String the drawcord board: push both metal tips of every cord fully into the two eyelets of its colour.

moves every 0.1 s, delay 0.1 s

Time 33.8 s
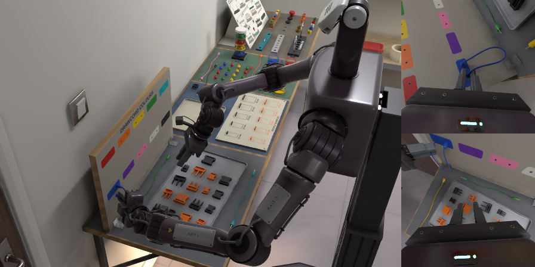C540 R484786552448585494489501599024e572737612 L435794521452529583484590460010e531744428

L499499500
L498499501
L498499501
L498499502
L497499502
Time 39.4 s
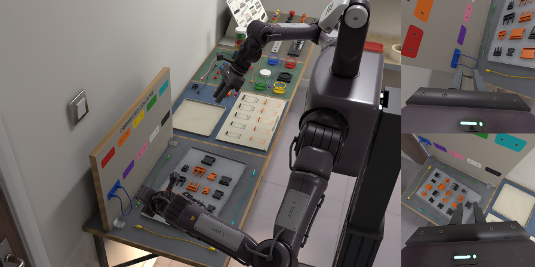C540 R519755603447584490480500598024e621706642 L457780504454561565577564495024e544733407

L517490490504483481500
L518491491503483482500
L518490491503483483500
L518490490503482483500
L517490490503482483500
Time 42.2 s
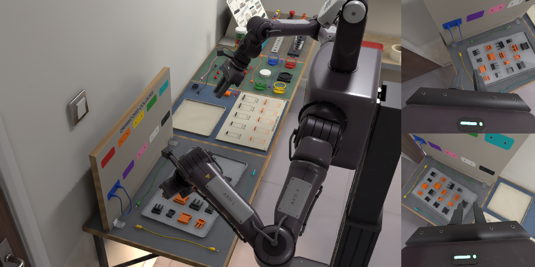C540 R521755616447584490480500598024e623706655 L478769504465584541577500564024e544725416

R502500500 L502499500 B510455500
B511450500
B512447500
B512443500
B513440499
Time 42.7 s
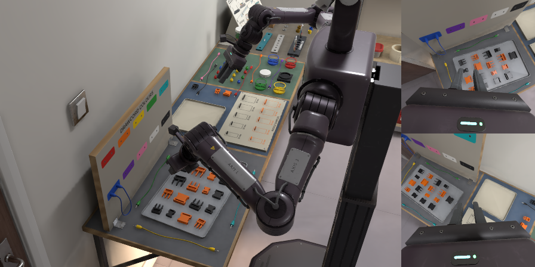C540 R525755644447584490480500598024e627706683 L483769532465584541577500564024e548725444

B513437499
B514435500
B515434500
B515434500
B514435500
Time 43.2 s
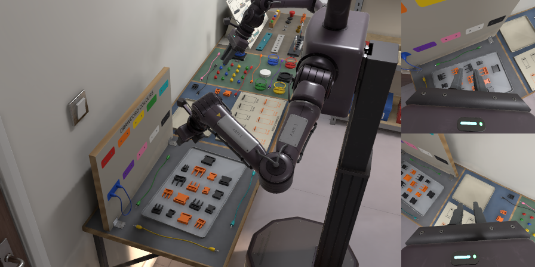C540 R531755681447584490481500598024e633706719 L488769569465584541577500564024e554725480

B514436500
B514438500
B513440500
B512443499
B511447499
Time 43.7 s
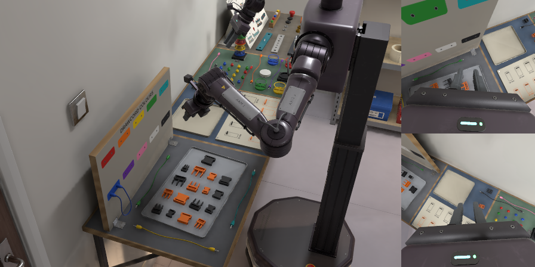C540 R537755715447584489481500598024e639706754 L494769603465584541577500564024e559725515

B511452500
B510457500
B508462500
B507468500
B505474500
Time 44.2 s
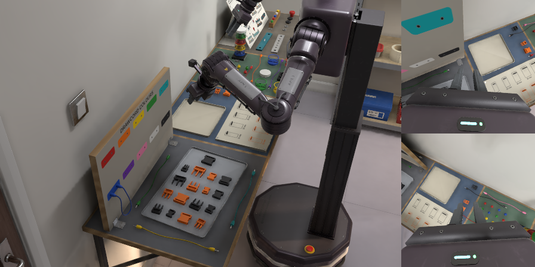C540 R540755739447584489481500598024e642706777 L498769627465584541577500564024e563725538

B504481500
B503488500
B501495500
hold
hold
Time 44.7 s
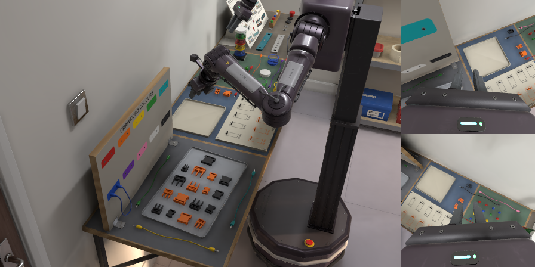C540 R541755744447584489481500598024e643706783 L499769633465584541577500564024e564725544

hold
hold
hold
R501501501 L501501501
R501506500e498508500 L501506499e499508501
